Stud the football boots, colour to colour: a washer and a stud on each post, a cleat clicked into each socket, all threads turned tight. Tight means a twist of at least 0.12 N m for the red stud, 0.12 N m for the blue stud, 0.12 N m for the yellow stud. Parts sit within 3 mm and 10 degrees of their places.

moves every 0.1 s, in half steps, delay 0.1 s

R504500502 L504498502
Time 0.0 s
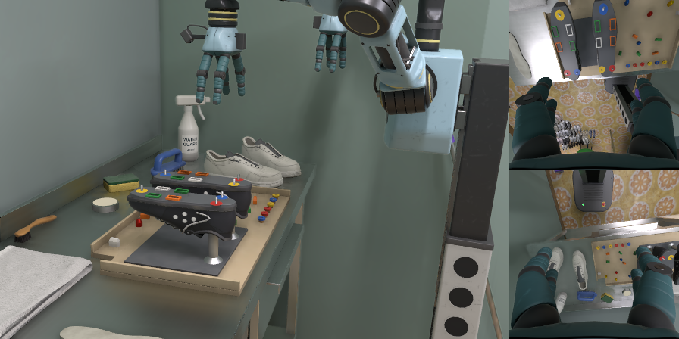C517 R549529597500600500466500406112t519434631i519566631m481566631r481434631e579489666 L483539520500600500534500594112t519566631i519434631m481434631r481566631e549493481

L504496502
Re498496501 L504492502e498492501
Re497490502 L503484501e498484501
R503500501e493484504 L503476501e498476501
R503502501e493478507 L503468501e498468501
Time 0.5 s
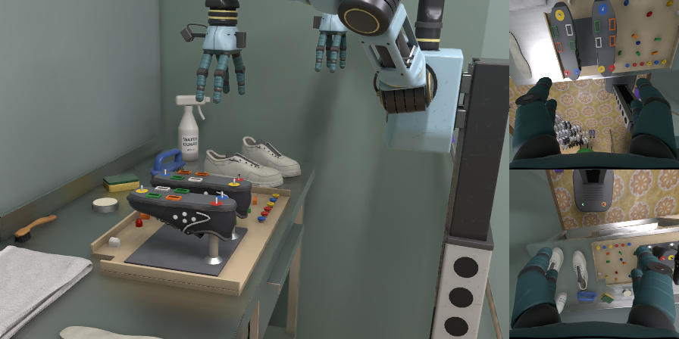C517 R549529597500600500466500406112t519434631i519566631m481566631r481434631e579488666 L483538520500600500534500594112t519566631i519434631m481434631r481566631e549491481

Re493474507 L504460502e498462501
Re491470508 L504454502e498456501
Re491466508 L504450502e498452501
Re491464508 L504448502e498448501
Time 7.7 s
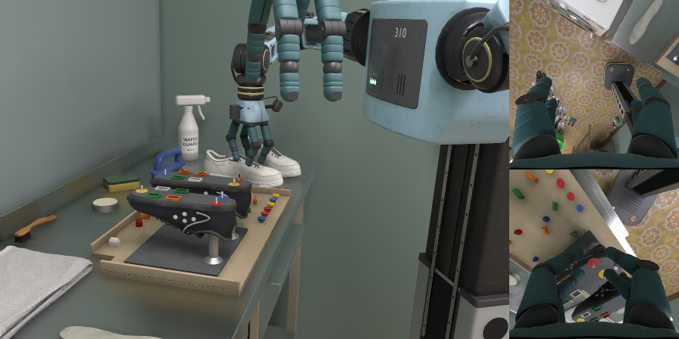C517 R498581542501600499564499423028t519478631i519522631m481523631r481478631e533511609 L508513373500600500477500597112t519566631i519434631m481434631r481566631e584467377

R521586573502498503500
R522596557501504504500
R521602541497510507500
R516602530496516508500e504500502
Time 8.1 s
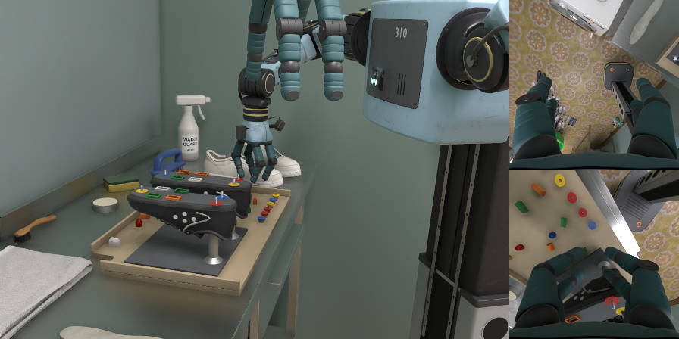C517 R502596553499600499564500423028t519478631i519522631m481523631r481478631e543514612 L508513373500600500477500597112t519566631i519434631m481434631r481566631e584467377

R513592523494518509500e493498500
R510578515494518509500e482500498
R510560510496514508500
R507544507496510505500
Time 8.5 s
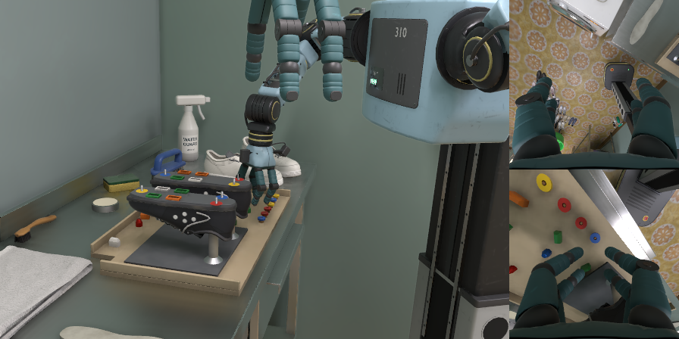C517 R503611556494600496556500417028t519478631i519522631m481523631r481478631e541514612 L508513373500600500477500597112t519566631i519434631m481434631r481566631e584467377

R505524504498506504500
hold
hold
hold
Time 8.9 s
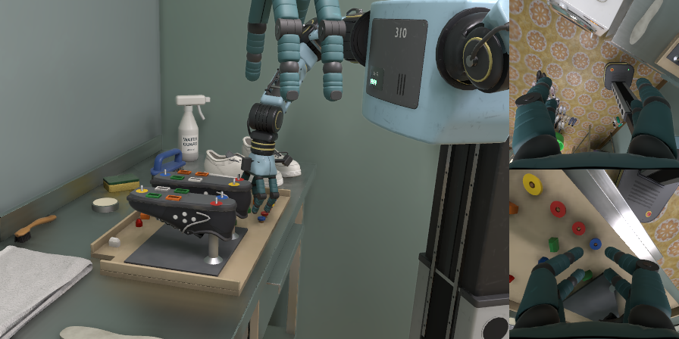C517 R503614556493600495554500416028t519478631i519522631m481523631r481478631e540514612 L508513373500600500477500597112t519566631i519434631m481434631r481566631e584467377

R500500500
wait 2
R502510499
R502522496
R502532496
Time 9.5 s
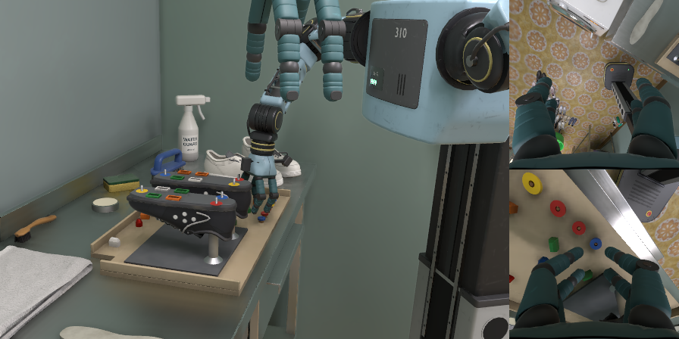C517 R503615556493600495554500416028t519478631i519522631m481523631r481478631e539515611 L508513373500600500477500597112t519566631i519434631m481434631r481566631e584467377

R502536499
R502530499
R503522501
R503512501
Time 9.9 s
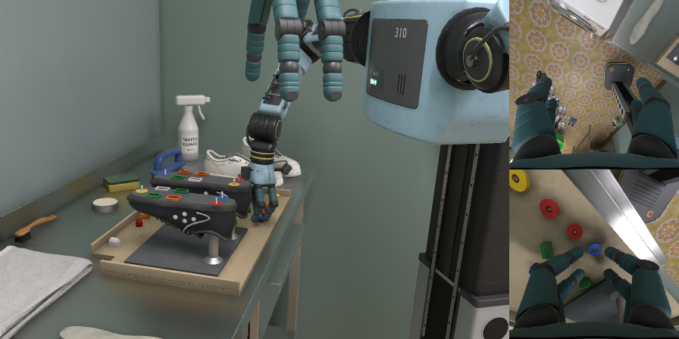C517 R503620556493600495554500416028t519478631i519522631m481523631r481478631e534516610 L508513373500600500477500597112t519566631i519434631m481434631r481566631e584467377

R503506501
hold
hold
hold
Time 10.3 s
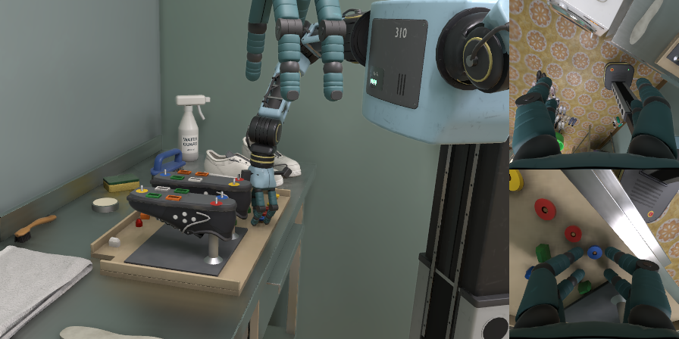C517 R503622556493600495554500416028t519478631i519522631m481523631r481478631e534516609 L508513373500600500477500597112t519566631i519434631m481434631r481566631e584467377

Rt500506500i500495500m500495500r500505500
hold
Ri500495500m500495500r500505500
R503500501500502500500t500503499i500495499m500495499r500505499
Rt500509496i500487495m500487495r500513495
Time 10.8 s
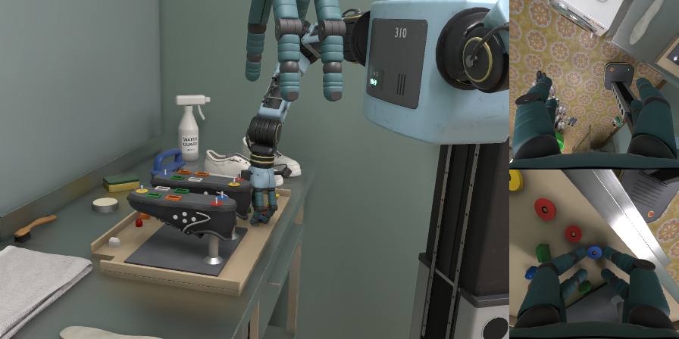C517 R503622556493600495553500415018t519484631i519518631m481517631r481483631e534516609 L508513373500600500477500597112t519566631i519434631m481434631r481566631e584467377

Rt500513494i500481492m500482492r500518492
Rt500511496i500484494m500487495r500513495
R501498502t500509497i500485494m500494498r500506498
R503492501t500508498i500486495m500497499r500503499
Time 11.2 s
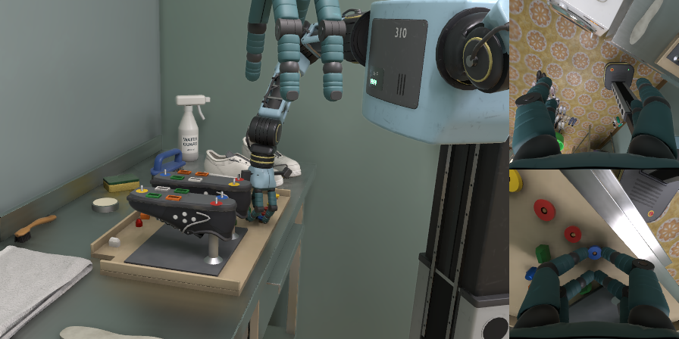C517 R503622556493600495553500415014t519486630i519516630m481506627r481494627e534516609 L508513373500600500477500597112t519566631i519434631m481434631r481566631e584467377

R502486499t500507498i500488496m500499500r500501500
R502478499t500506499i500490497m500501501r500499501
R500470500t500504499i500493498m500503501r500497501
R498460501t500503499i500495498m500504501r500496501
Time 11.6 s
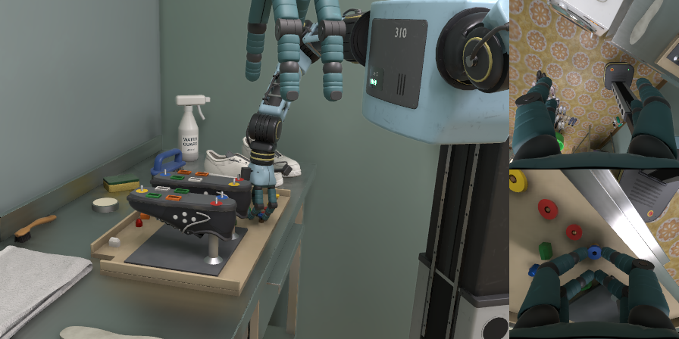C517 R503618556493600495553500415015t519485631i519517631m481508628r481492628e536515610 L508513373500600500477500597112t519566631i519434631m481434631r481566631e584467377

R496448501502502499500t500502499i500496499m500505502r500495502
R493434497i500497500m500505502r500495502
R491424497501502497500t500501499i500498499
R489416495501502497500t500501500i500497499m500503501r500497501
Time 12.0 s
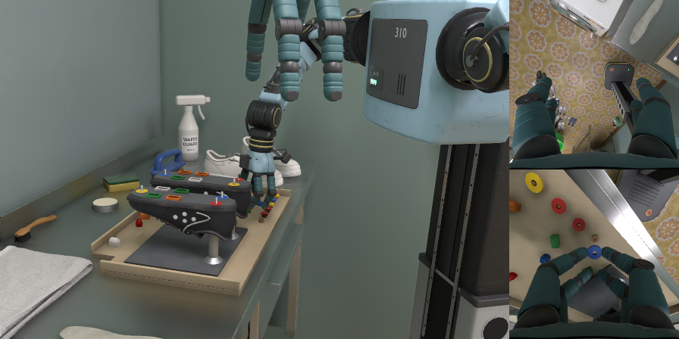C517 R502608555493600496552500415017t519485631i519518631m481513630r481487630e541513612 L508513373500600500477500597112t519566631i519434631m481434631r481566631e584467377

R487412492501504497500
R483410485502506499500t500504499i500493498m500497499r500503499
R478412479502506499500t500505498i500492497m500496498r500504498
R476418468501506497500
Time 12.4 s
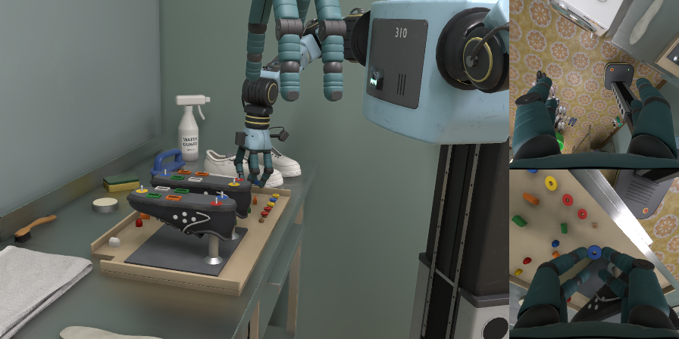C517 R499594553494600497550500413016t519485631i519517631m481512629r481488629e545512613 L508513373500600500477500597112t519566631i519434631m481434631r481566631e584467377

R472424459501508497500t500504499i500494498m500499500r500501500
R472434444
R472444434500506500500t500505499i500492498m500498500r500502500
R474458423498506501500i500493498m500499500r500501500
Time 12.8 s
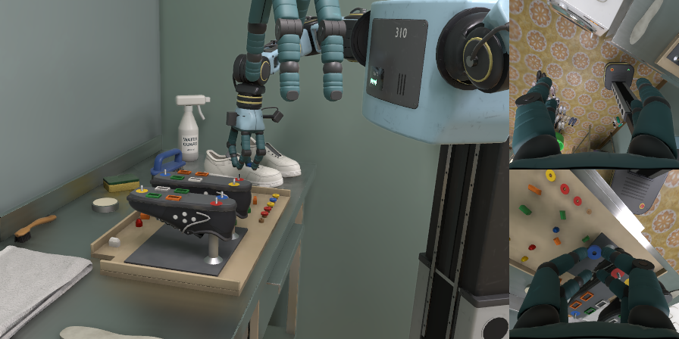C517 R494582545495600497546500411015t519485631i519517631m481511629r481489629e536511610 L508513373500600500477500597112t519566631i519434631m481434631r481566631e584467377

R475472418t500504499i500495498m500501500r500499500
R476482412499504503500t500503499i500496499m500503501r500497501
R478490411t500502499i500497499
R478498411m500503501r500497501
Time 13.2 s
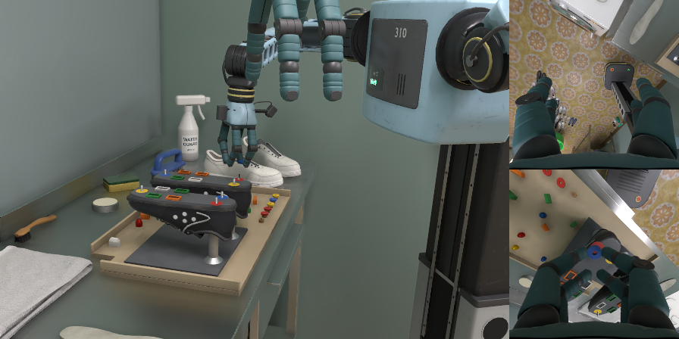C517 R490578531494600498544501410016t519485631i519517631m481512630r481488630e520511603 L508513373500600500477500597112t519566631i519434631m481434631r481566631e584467377

R478504411497502502500t500501500m500503501r500497501
R479508413i500497500
R479512415497502502500i500497499
R479514420e441504431
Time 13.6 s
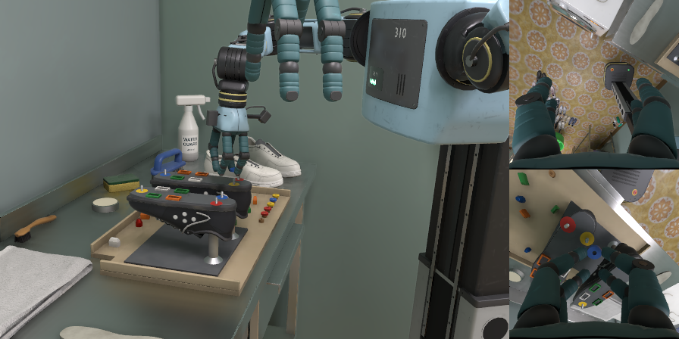C517 R485580516494600497543500410017t519484631i519517631m481514630r481486630e507512591 L508513372500600500477500597112t519566631i519434631m481434631r481566631e584467377

R482514427498502504500i500498499e451502434
R483512439m500501500r500499500
R488510450
R491510462498502501500
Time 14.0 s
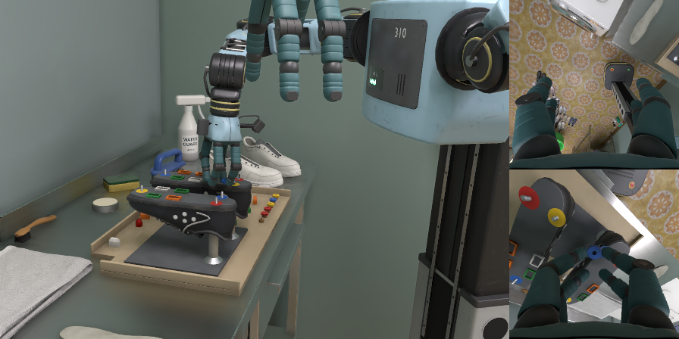C517 R482582505492600497542500409017t519484631i519517631m481515631r481485631e499513581 L508514372500600500477500597112t519566631i519434631m481434631r481566631e584467377

R494506473
R496504483
hold
hold
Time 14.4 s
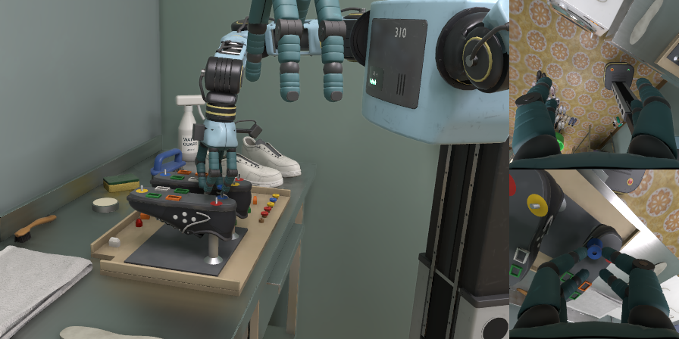C517 R481583501492600497542500409017t519484631i519517631m481515631r481485631e497513577 L508513372500600500477500597112t519566631i519434631m481434631r481566631e584467377

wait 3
R502498503
R503498505
hold
hold
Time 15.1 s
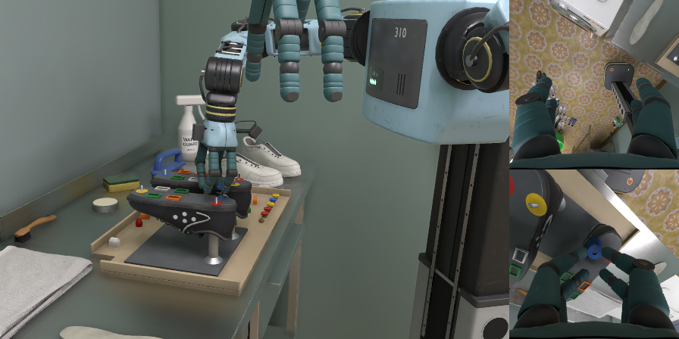C517 R481583501492600496542500409017t519484631i519517631m481515631r481485631e498513577 L508513372500600500477500597112t519566631i519434631m481434631r481566631e584467377

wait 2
R501504502
R503508501
R503512501
R502510503
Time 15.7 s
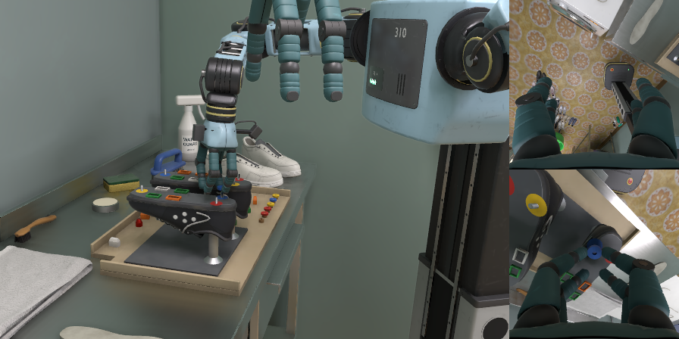C517 R481584501492600496542500409017t519484631i519517631m481515631r481485631e498514577 L508513372500600500477500597112t519566631i519434631m481434631r481566631e584467377

R502510503
R502508503
R501506502
R501506502
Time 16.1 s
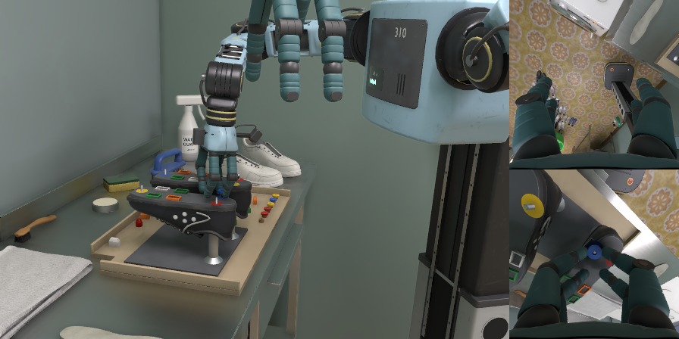C517 R481586501492600496542500409017t519484631i519517631m481515631r481485631e498515577 L508513372500600500477500597112t519566631i519434631m481434631r481566631e584467377

hold
hold
hold
hold
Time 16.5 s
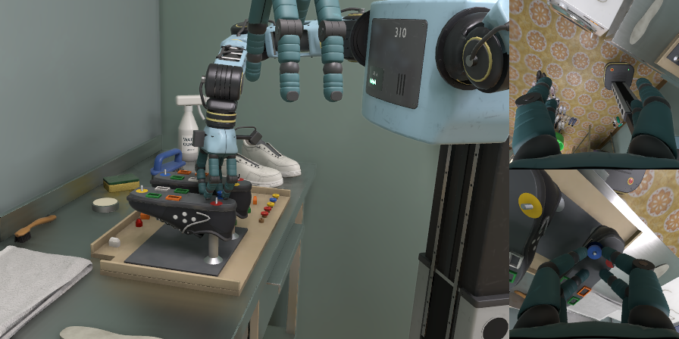C517 R481586501492600496542500409017t519484631i519517631m481515631r481485631e498515577 L508513372500600500477500597112t519566631i519434631m481434631r481566631e584467377

Rt500501500i500499500
Rt500500501i500500501
Rt500498500i500502500m500502500r500498500
R501496502t500496500i500504500m500505500r500495500
R501488502t500495499i500505499
R503476505500498500500t500495499i500502499m500504500r500496500
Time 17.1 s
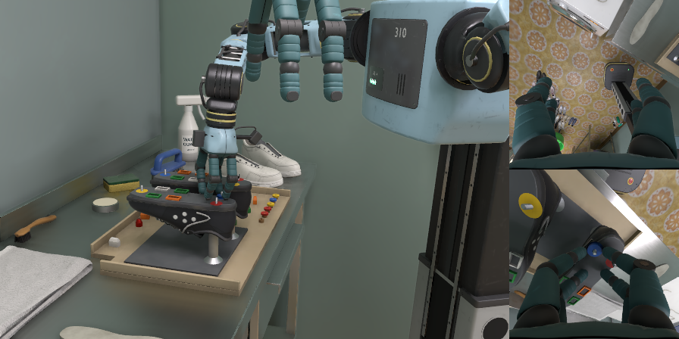C517 R481586501492600496542500409024t519480632i519521631m481519631r481481631e498515577 L508513372500600500477500597112t519566631i519434631m481434631r481566631e584467377

R510472515500492500500
R517472529499486503500t500499500m500502500r500498500
R524474546499476503500
R528476563498470501500
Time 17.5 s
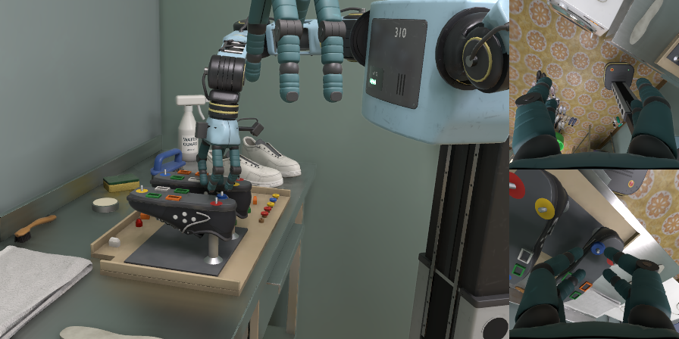C517 R483581505492600496548500412027t519478631i519521630m481521631r481479631e500513582 L508514372500600500477500597112t519566631i519434631m481434631r481566631e584467377

R529480575498464501500i500501501
R527484583498462501500
R525488587500462500500
R525492590500462500500
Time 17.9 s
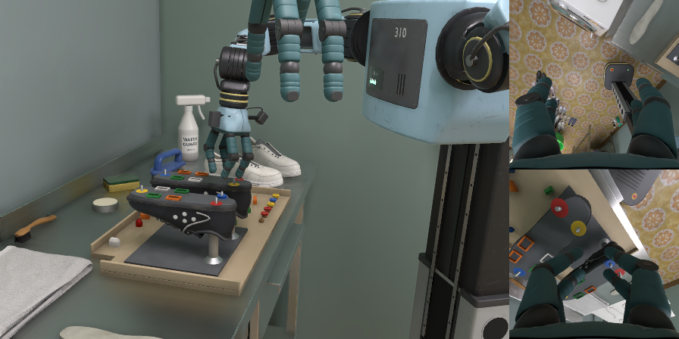C517 R487578518492599492565500424028t519478631i519522631m481522631r481478631e511511595 L508513373500600500477500597112t519566631i519434631m481434631r481566631e584467377

R523496591501462502500
R524500592499462503500
R524506592498462501500
R525516594498464501500
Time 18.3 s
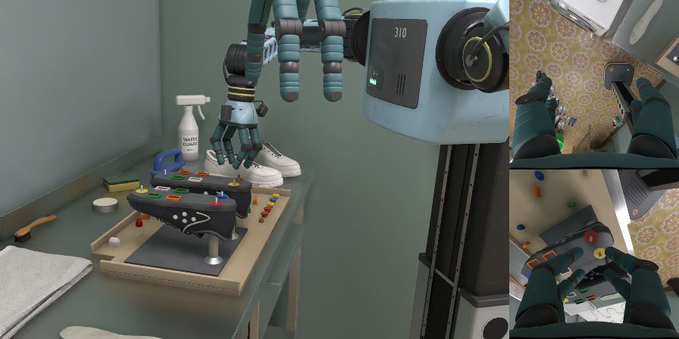C517 R491578533493599490580500441028t519478631i519522631m481522631r481478631e527511607 L508513373500600500477500597112t519566631i519434631m481434631r481566631e584467377

R529530592498464501500
R531546588497466502500
R535564580495470503500e595500522
R538578571495474503500e582500514
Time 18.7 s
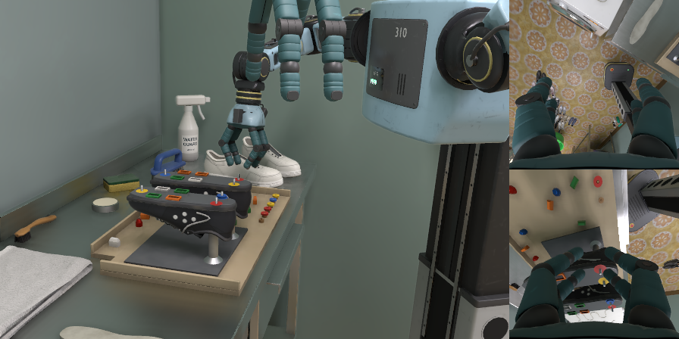C517 R496585547494599486591499458028t519478631i519522631m481522631r481478631e545511613 L508513373500600500477500597112t519566631i519434631m481434631r481566631e584467377

R540588560493478504500e566498508
R542592554493480504500e547496502
R541592547491482504500
R539590543491484504500
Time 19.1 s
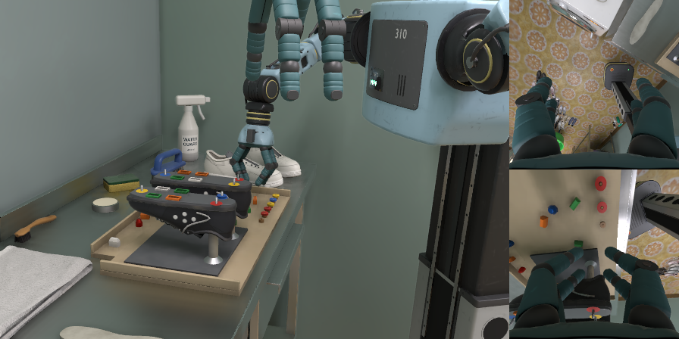C517 R502600557494598481595500469028t519478631i519522631m481522631r481478631e554511614 L508513373500600500477500597112t519566631i519434631m481434631r481566631e584467377

R535582537492486503500
R531570532494488502500
R526554524494492502500
R518538516497494502500
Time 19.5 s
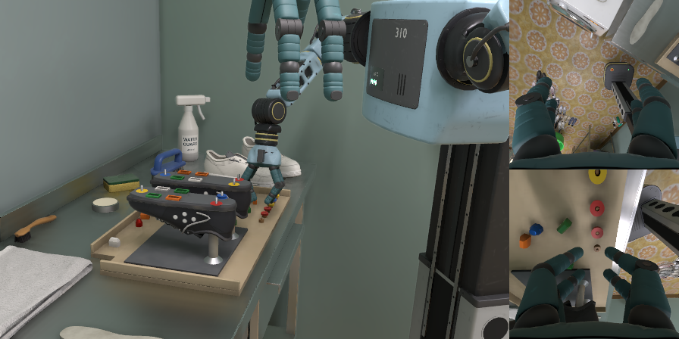C517 R507613562494597476597500476028t519478631i519522631m481522631r481478631e554510614 L508513373500600500477500597112t519566631i519434631m481434631r481566631e584467377

R511522509
hold
hold
R503500501500500500500
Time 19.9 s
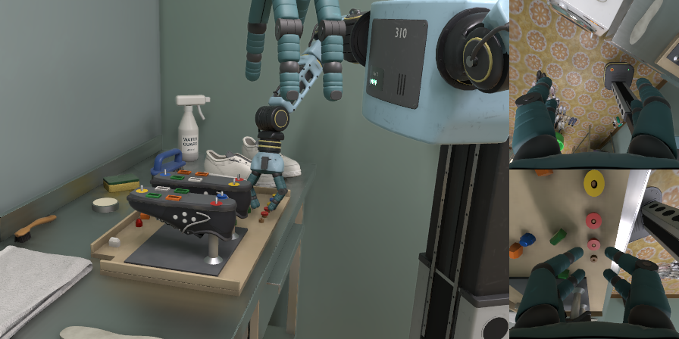C517 R509616563494597475597500478028t519478631i519522631m481522631r481478631e553510614 L508513373500600500477500597112t519566631i519434631m481434631r481566631e584467377

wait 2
R500506500
R499514498
R499520498
R499522498
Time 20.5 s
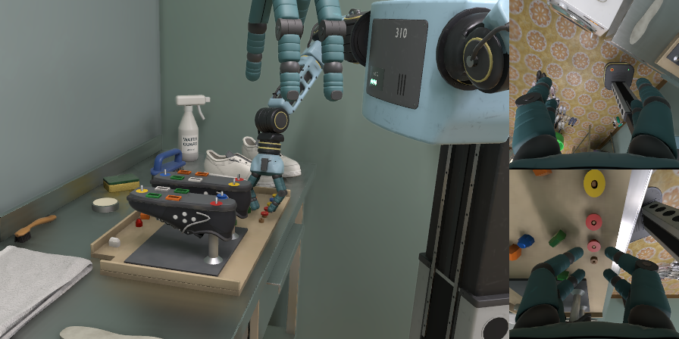C517 R508618563494597475598500478028t519478631i519522631m481522631r481478631e551511614 L508513373500600500477500597112t519566631i519434631m481434631r481566631e584467377

R502520499
R503514501
R503508501
hold
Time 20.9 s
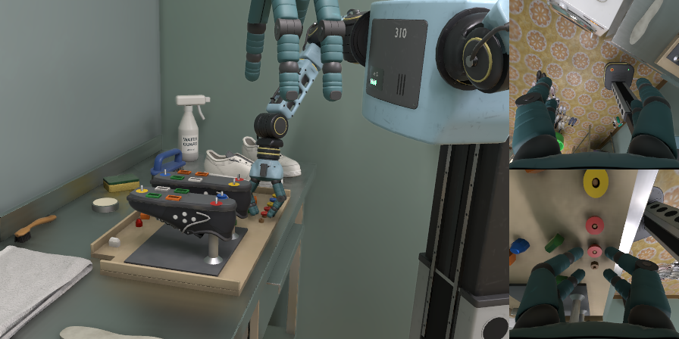C517 R508621563494597475598500478028t519478631i519522631m481522631r481478631e549512614 L508513373500600500477500597112t519566631i519434631m481434631r481566631e584467377

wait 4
R502498499
R501498497
hold
hold
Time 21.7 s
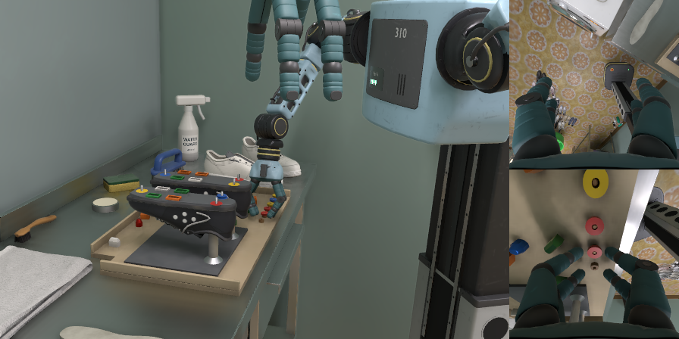C517 R508621563494597475597500478028t519478631i519522631m481522631r481478631e548512614 L508513373500600500477500597112t519566631i519434631m481434631r481566631e584467377

R502500499
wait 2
R503500501t500505500i500494500m500496501r500504501
R504500502497498499500
Rt500505500m500496500r500504500
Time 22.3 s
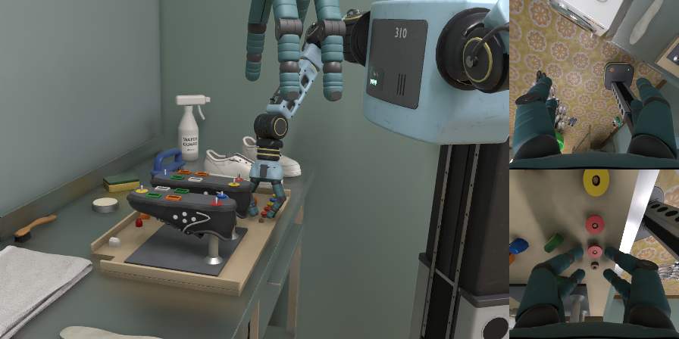C517 R508621563494597475598500478023t519480631i519520631m481520631r481480631e548512613 L508513373500600500477500597112t519566631i519434631m481434631r481566631e584467377

R501500502500500500500t500504499i500495498m500495498r500505498
Rt500509497i500486495m500486495r500514495
Rt500511496i500482493m500483494r500517494
Rt500509497i500485495m500489496r500512496
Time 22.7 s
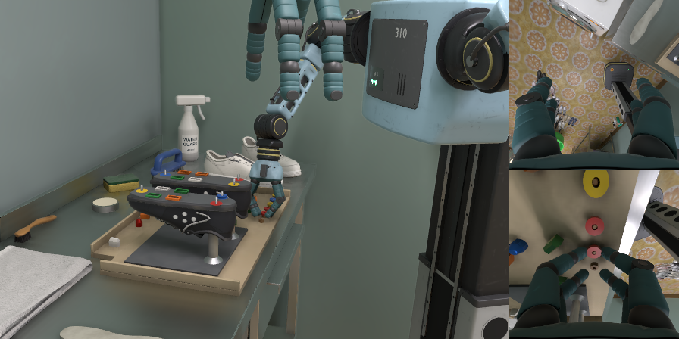C517 R508621563495597475598500478015t519484631i519516631m481511629r481489629e548512613 L508513373500600500477500597112t519566631i519434631m481434631r481566631e584467377

R503498501i500487495m500496498r500504498
R503490501t500506498i500490496m500501500r500499500
R502482499t500504498i500492497m500503501r500497501
R503470493498496501500t500503499i500494498m500504502r500496502
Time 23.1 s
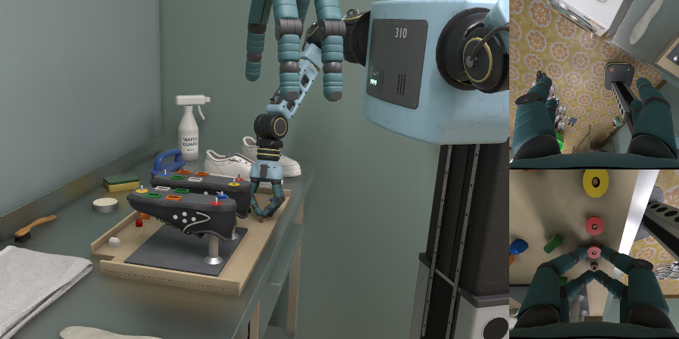C517 R508620563494597475598500478015t519485631i519516631m481507627r481493627e549511614 L508513373500600500477500597112t519566631i519434631m481434631r481566631e584467377

R502460484496490501500i500495499m500504502r500496502
R499444474493484500500t500504499i500493498m500502501r500498501
R498430465491478501500m500499500
R498416458489474502500m500499500
